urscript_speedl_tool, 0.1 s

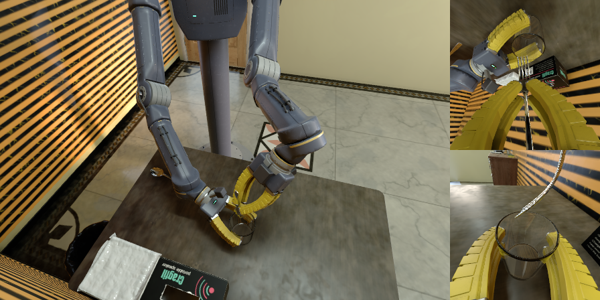R 37 695 272, 77 34 -54, -58 1 -82, 72. L 24 549 281, -55 79 -28, 58 11 -81, 5. Camera 742, -3 75 66, 100 4 0

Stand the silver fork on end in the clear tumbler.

speedl(in_tool([0.000, 0.000, 0.000, 0.00, 0.00, 0.00]), a=5) # right
rq_move(103) # right
speedl(in_tool([0.019, 0.007, 0.048, 0.00, 0.00, 0.00]), a=5) # left
rq_move(243) # left
